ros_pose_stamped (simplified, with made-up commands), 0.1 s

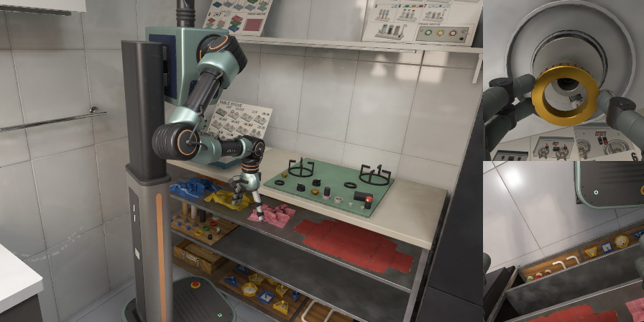R 150 -274 868, 1 0 -100, 0 100 0, 126, tips 0 -75 146, 12 74 147, -12 74 147. L 436 631 931, 1 0 -100, 0 100 0, 52, tips 0 37 145, 12 -32 146, -12 -32 146. Base. Camera -511 -1134 1446, 55 76 -34, 82 -57 5
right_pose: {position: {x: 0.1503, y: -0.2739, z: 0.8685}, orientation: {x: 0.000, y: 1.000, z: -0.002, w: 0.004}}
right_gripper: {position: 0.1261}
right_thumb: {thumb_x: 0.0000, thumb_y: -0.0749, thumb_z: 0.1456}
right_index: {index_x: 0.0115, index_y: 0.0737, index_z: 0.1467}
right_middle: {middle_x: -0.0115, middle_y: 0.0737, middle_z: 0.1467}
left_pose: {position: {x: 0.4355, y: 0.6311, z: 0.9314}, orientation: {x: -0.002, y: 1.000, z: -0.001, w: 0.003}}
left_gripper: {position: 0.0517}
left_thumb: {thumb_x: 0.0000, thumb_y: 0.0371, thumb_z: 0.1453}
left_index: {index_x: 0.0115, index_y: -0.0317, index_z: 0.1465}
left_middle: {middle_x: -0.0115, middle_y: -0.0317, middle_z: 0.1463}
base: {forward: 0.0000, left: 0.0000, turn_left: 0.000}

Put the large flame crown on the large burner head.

right_pose: {position: {x: 0.1521, y: -0.2755, z: 0.8675}, orientation: {x: 0.001, y: 1.000, z: -0.001, w: 0.002}}
right_index: {index_x: 0.0115, index_y: 0.0736, index_z: 0.1468}
right_middle: {middle_x: -0.0115, middle_y: 0.0736, middle_z: 0.1468}
left_pose: {position: {x: 0.4377, y: 0.6293, z: 0.9322}, orientation: {x: -0.002, y: 1.000, z: 0.001, w: 0.001}}
left_gripper: {position: 0.0367}
left_thumb: {thumb_x: 0.0000, thumb_y: 0.0243, thumb_z: 0.1431}
left_index: {index_x: 0.0115, index_y: -0.0208, index_z: 0.1440}
left_middle: {middle_x: -0.0115, middle_y: -0.0219, middle_z: 0.1444}
